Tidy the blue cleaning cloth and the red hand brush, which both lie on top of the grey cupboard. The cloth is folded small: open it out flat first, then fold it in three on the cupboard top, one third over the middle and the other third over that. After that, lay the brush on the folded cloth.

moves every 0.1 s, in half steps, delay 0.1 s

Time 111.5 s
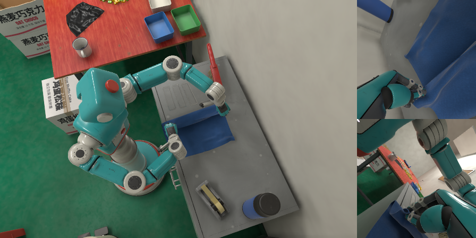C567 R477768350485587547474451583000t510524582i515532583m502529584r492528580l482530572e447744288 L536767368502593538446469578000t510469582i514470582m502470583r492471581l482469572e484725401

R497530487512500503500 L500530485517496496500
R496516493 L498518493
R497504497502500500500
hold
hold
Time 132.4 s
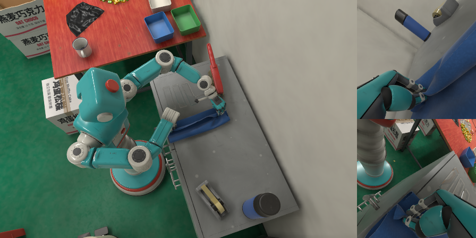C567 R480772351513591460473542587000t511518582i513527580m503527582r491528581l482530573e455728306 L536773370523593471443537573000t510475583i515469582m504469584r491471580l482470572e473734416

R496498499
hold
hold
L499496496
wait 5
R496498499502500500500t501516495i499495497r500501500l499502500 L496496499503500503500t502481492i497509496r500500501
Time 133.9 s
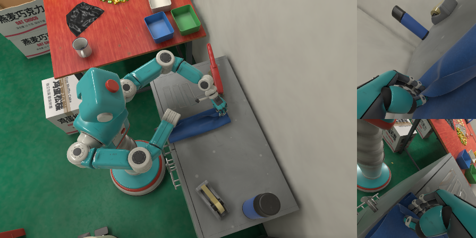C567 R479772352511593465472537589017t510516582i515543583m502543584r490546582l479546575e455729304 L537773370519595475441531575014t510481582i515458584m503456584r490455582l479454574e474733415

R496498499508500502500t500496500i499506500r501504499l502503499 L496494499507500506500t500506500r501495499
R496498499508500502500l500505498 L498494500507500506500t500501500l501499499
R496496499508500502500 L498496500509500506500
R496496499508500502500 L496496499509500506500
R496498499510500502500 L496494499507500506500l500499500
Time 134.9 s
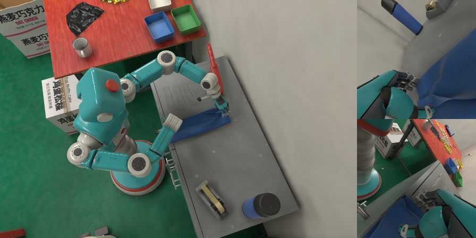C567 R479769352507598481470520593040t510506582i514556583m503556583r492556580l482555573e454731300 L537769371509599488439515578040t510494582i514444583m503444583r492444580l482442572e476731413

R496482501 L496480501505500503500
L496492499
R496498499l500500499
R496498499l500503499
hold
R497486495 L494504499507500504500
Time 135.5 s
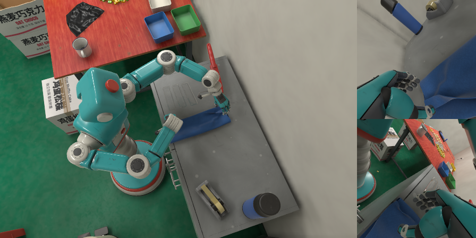C567 R479765353505599487470514594040t510506582i514556583m503556583r492556580l482554573e454729299 L536765371506599492439510578040t510494582i514444583m503444583r492444580l482442572e477730412

R497466489l499503499e498474493 L494512500517504513500
R499452481l500500499e498466491 L493518502524506518500
R500450475l499502499e495464488 L493520502526504519500e525494465
R500454467501502502500e492470482 L492520506519502513500
R502464459504506501500 L490518514509502506500
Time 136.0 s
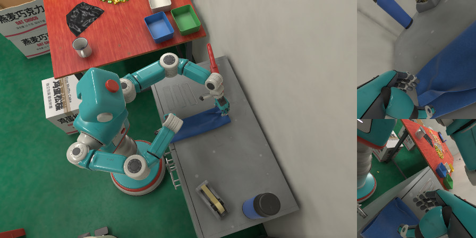C567 R479756349505599487470514594040t510506582i514556583m503556583r492556580l483554573e453723296 L536769372495600507441491580040t510494582i514444583m503444583r492444580l482442572e480729407

R504474451506508501500 L489514520
R505480448506508501500 L488506524
R505482446506508501500 L487500526
R506482444506508501500 L487498526
R506484444506508501500 L487498526
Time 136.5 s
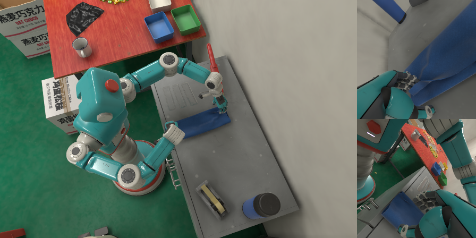C567 R481749337503600491476509597040t510506582i514556583m503556583r492556580l482555573e450720287 L534772378492599511442486580040t510494582i514444583m503444583r492444580l482442572e479729409

R505484446506508501500 L487498526
R503484445506506501500 L488482522499498498500
R503484445506506500500 L488454514493492494500
R505484446506508500500 L489432510490486491500
R505486446506508501500 L490428516490480489500
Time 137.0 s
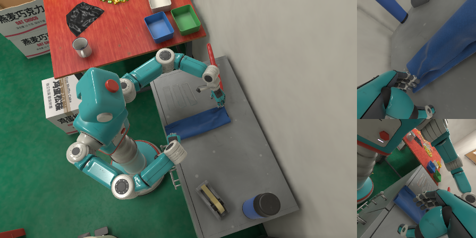C567 R484745322501600497482503598040t510506582i514556583m503556583r492556580l482555573e445721279 L532768383493599509440489579040t510494582i514444583m503444583r492444580l482442572e475728414

R504488458506506501500 L490436522490472489500
R499494479 L493448527490466489500
L495458530490466489500
L494462532492466490500
L495466536494464492500
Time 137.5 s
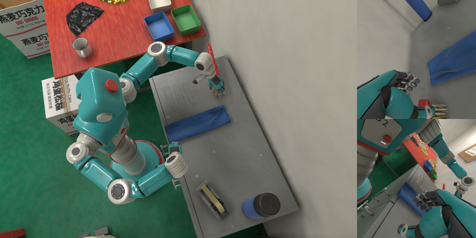C567 R485743314500600501486499599040t510506582i514556583m503556583r492556580l482555573e443721277 L530753389502600499421502562040t510494582i514444583m503444583r492444580l482442572e467726421

L497472538496464493500
L498480543498464493500
L498486547497462495500
L500492549499462496500
L501496552501462496500
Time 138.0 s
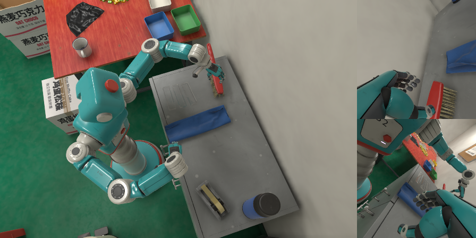C567 R485743314500600501486499599040t510506582i514556583m503556583r492556580l482555573e443721277 L531746401509600497406510532040t510494582i514444583m503444583r492444580l482442572e461725425

L501496552501464496500
L499496551499462498500
L499496551499462498500
L499494551501462496500
L500496541501472496500
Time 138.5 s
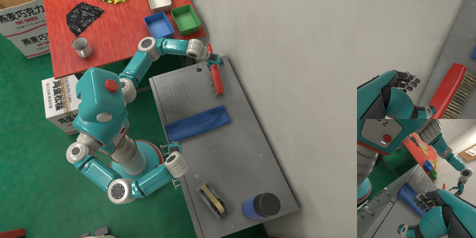C567 R485743314500600501486499599040t510506582i514556583m503556583r492556580l482555573e443721277 L532746415512599500401512497040t510494582i514444583m503444583r492444580l482442572e458725426

L497498520500486498500
L497498503
hold
hold
L497532495t500506500i500494500m500494500r500494500l500497499
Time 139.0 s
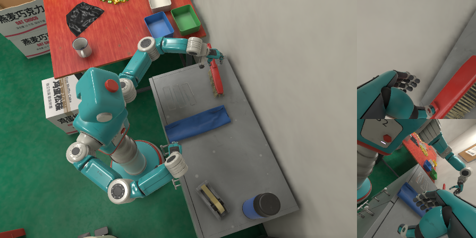C567 R485743314500600501486499599040t510506582i514556583m503556583r492556580l482555573e443721277 L532745420514599502402514484040t510494582i514444583m503444583r492444580l482442572e458725427

L500566494t500510500i500490500m500490500r500490500l500493498
L499572496e501510502
Re503492505 L497560497e504510501
L497546497l500498499e509506498
R496498499 L496534499e507502498
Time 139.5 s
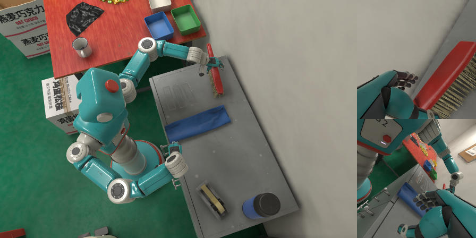C567 R485743314500600501486499599040t510506582i514556583m503556583r492556580l482555573e443721277 L532760419514599502402514484059t510504582i514434583m503434583r492434580l482436570e456727427

L496518499e507502498
Le506502500
hold
L498498500
hold
hold
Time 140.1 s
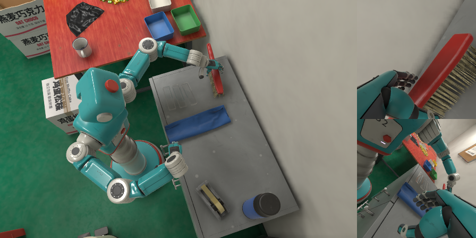C567 R485743314500600501486499599040t510506582i514556583m503556583r492556580l482555573e443720277 L532764419514599502402514484060t510504582i514434583m503434583r492434580l482436570e457727427

hold
Lt500495500i500505500m500504500r500504500l500505502
hold
Lt500495500i500505500m500504500r500504500l500505502
Lt500495500i500504500m500505500r500504500l500505500
Lt500495500i500505500r500504500l500504500
Lt500495500m500505500r500505500l500503500
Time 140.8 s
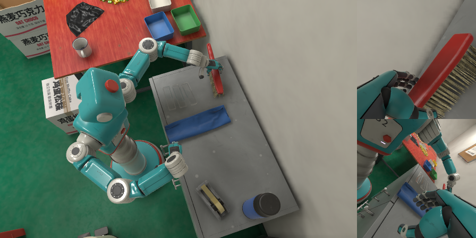C567 R485743314500600501486499599040t510506582i514556583m503556583r492556580l482555573e443720277 L532764419514599502402514484048t510498582i514440583m503439583r492439580l482443572e457727427

Lt500496500i500505500m500505500r500505500l500504500
Lt500496500i500505500m500505500r500505500l500504500
Lt500496500i500505500m500505500r500505500l500504500
Lt500496500i500505500m500505500r500505500l500499500
Lt500496500i500503500m500505500r500505500
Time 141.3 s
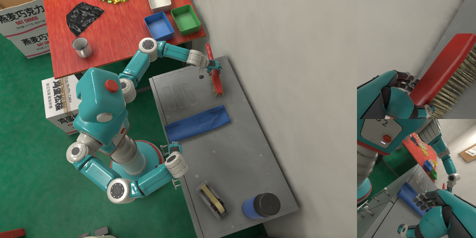C567 R485743314500600501486499599040t510506582i514556583m503556583r492556580l482555573e443720277 L532764419514599502402514484036t510492582i514446583m503446583r492445580l482448572e457727427

Lt500500499i500501500m500501500r500506500l500499500
Lt501484497i500507499m500503499r500502500
Lt503470491i500514497m500507498r500503499
Lt504461483i499520494m500511496r501505499l500501500
Lt503464484
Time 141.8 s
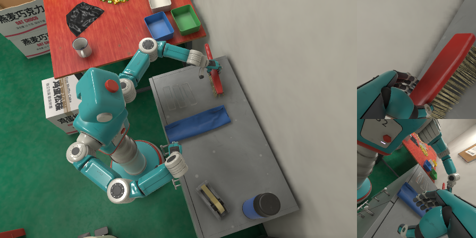C567 R485743314500600501486499599040t510506582i514556583m503556583r492556580l482555573e443720277 L532764419514599502402514484031t510490582i514449583m503449583r491449581l482448572e457727427

Lt503463483i499523493m500514496l500501500
Lr500506499l500501500
Ll500501500
Lt503463482m501513496l500501500
hold
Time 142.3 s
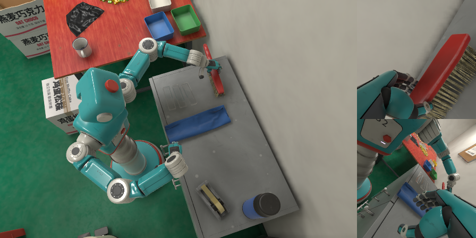C567 R485743314500600501486499599040t510506582i514556583m503556583r492556580l482555573e443720277 L532764419514599502402514485030t511489582i512449583m502450583r491450580l482449572e457727427

hold
Ll500502500
hold
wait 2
Lt501463482i502523492r501506499
hold
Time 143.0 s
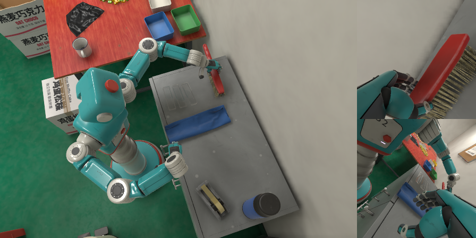C567 R485743314500600501486499599040t510506582i514556583m503556583r492556580l482555573e443720277 L532764419514599502402514485030t511489582i512449583m502450583r491450580l482450572e457727427

hold
Li499522493
hold
hold
hold
L498468500
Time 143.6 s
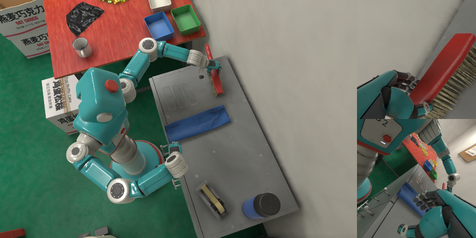C567 R485743314500600501486499599040t510506582i514556583m503556583r492556580l482555573e443720277 L532764419514599502402514484030t510490582i515450583m503450583r492450581l482450572e457727427

L495438497500502500500
L485426480500510500500
L472430462500518500500
L463450443500528500500
L454472429500536500500
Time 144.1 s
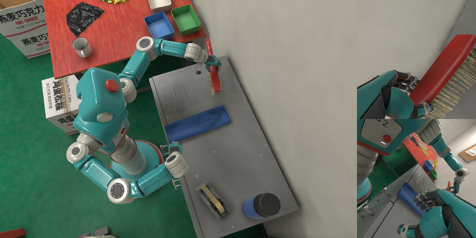C567 R485743314500600501486499599040t510506582i514556583m503556583r492556580l482555573e443720276 L529750414514599501401514494030t509490582i515450583m503450583r492450581l482450572e455726428

L453484424500538500500
L456490427498538500500
L463494435498538500500
L469498443500540500500
L474500446500540500500e511506499
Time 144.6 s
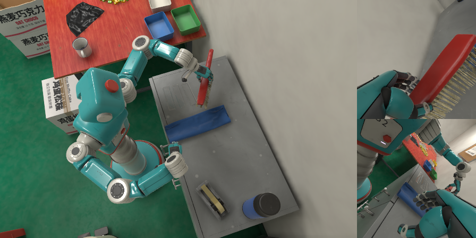C567 R485743314500600501486499599040t510506582i514556583m503556583r492556580l482555573e443720277 L519747396513599496405514528030t509490582i515450583m503450583r492450581l482450572e451726429

L476500447500538500500t504462482i499521493m500512496l499502500e516508496
L476498447500538500500
L476498447500538500500
L476500449498538500500
L476500449498538500500
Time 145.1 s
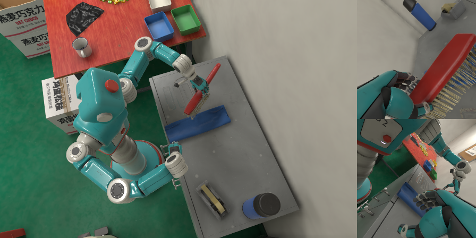C567 R485743314500600501486499599040t510506582i514556583m503556583r492556580l482555573e443720277 L513747382511599492421514559030t510490582i516450583m503450583r492450581l482450572e454727428

L476502447500538500500
L478504447500538500500
L477512443500540500500
L477518436500538500500
L478522433500536500500
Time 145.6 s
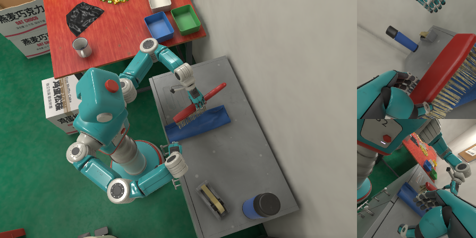C567 R485743314500600501486499599040t510506582i514556583m503556583r492556580l482555573e443720277 L508750367508599488447514584030t510490582i516450583m503450583r492450581l482450572e460726426

L480524439500534500500
L487514462500522500500
L493504486
hold
L496496501
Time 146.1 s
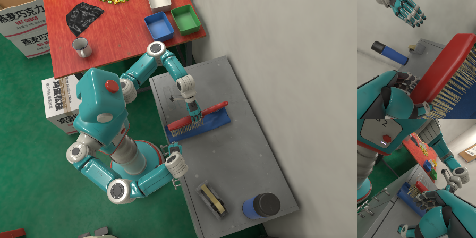C567 R485743314500600501486499599040t510506582i514556583m503556583r492556580l482555573e443720277 L505754357505599487464514592030t510490582i516450583m503450583r492450581l482450572e467726421

Lr500506498l500503500
L498506500
L502522500
L504530501
L502526500
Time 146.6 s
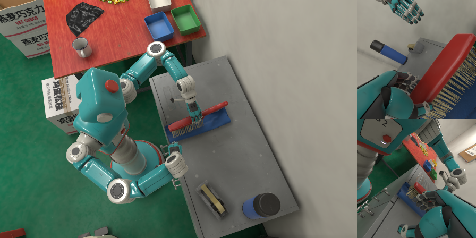C567 R485743314500600501486499599040t510506582i514556583m503556583r492556580l482555573e443720277 L505757357505599487464514592030t510490582i516450583m503450583r492450580l482450572e467727421

L500520500
L500516500
L500510500
hold
hold
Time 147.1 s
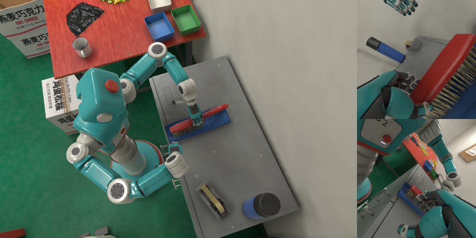C567 R485743314500600501486499599040t510506582i514556583m503556583r492556580l482555573e443720277 L506763357505599487464514592030t510490582i516450583m503450583r492450580l482451572e467727421

hold
L496498499t501478495i498511498m500506499r500503500l500501500
Lt500499500i500501500m500501500r500501500l500500501
Lt500502500i500498500m500498500r500498500l500498500
Lt500503499i501496500m500496500r500495500l500496500
Lt500510499i501489500m500489500r500489500l500491499
Lt500514499i500484500m500485500r500487500l499487497
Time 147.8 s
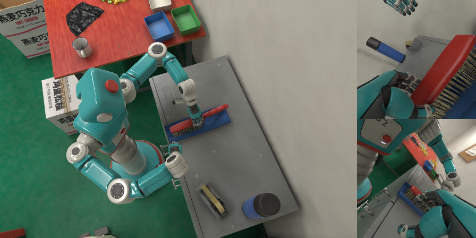C567 R485743314500600501486499599040t510506582i514556583m503556583r492556580l482555573e443720277 L506763357505599487464514592035t510493582i515448583m503448583r492448580l482449572e467727421

Lt500509500i499491500m500491500r500491500
Lt500503500i498498499l500494498
Lt500498500i499503499
Li499500499
hold
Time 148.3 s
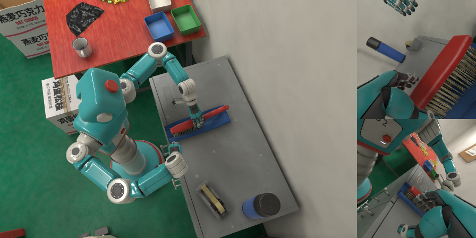C567 R485743314500600501486499599040t510506582i514556583m503556583r492556580l482555573e443720277 L506763357505599487464514592057t510504582i514437584m503436583r492436580l482435570e467727421

hold
hold
hold
L496480499
L496448499
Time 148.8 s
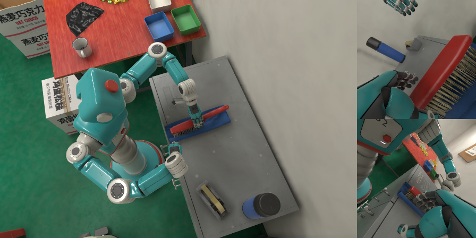C567 R485743314500600501486499599040t510506582i514556583m503556583r492556580l482555573e443720277 L506763357505599487464514592056t510502582i514437583m503436583r492436580l482435570e467727421

L493422504500496500500
L486410515500490500500
L476414529500480500500
L467428541500470500500
L463438550500464500500
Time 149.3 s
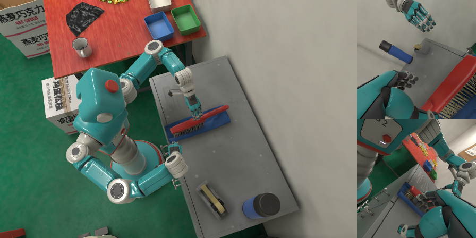C567 R485743314500600501486499599040t510506582i514556583m503556583r492556580l482555573e443720277 L504744360506599488457514589056t510502582i514437583m503436583r492436580l482435570e465725423

L459444556500460500500
L456452561500460500500e460514521
L449462570500462500500
L445472579500462500500
L443480587500462500500
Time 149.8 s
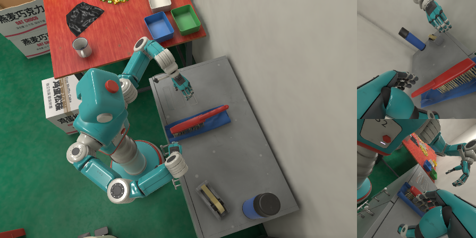C567 R485743314500600501486499599040t510506582i514556583m503556583r492556580l482555573e443720277 L494731374510599490431514571056t510502582i514437583m503436583r492436580l482435570e452727429

L454488569500470500500e449522506
L475496533e479512501
L492498506502496500500e500502500
L499500498
hold
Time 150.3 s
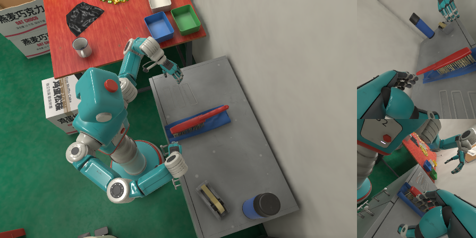C567 R485743314500600501486499599040t510506582i514556583m503556583r492556580l482555573e443720277 L484728390512599493416514552056t510502582i514437583m503436583r492436580l482435570e440732431

hold
hold
hold
hold
hold
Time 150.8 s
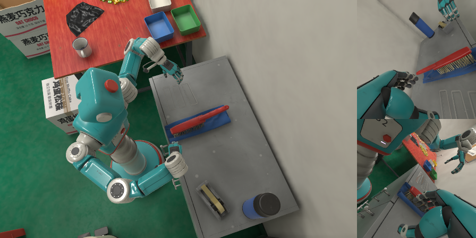C567 R485743314500600501486499599040t510506582i514556583m503556583r492556580l482555573e443720277 L484728390512599493416514552056t510502582i514437583m503436583r492436580l482435570e441732431

hold
hold
hold
hold
hold
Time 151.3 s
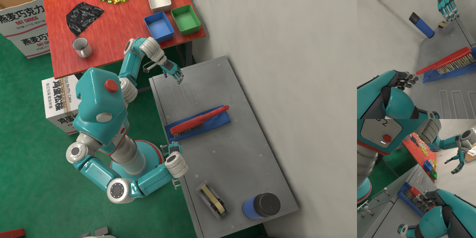C567 R485743314500600501486499599040t510506582i514556583m503556583r492556580l482555573e443720277 L485728390512599493416514552056t510502582i514437583m503436583r492436580l482435570e441732431

hold
hold
hold
hold
hold
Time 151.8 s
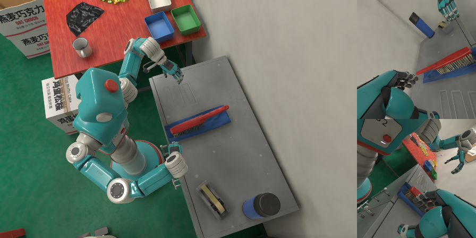C567 R485743314500600501486499599040t510506582i514556583m503556583r492556580l482555573e443720277 L485728390512599493416514552056t510502582i514437583m503436583r492436580l482435570e441732431

hold
hold
hold
hold
hold
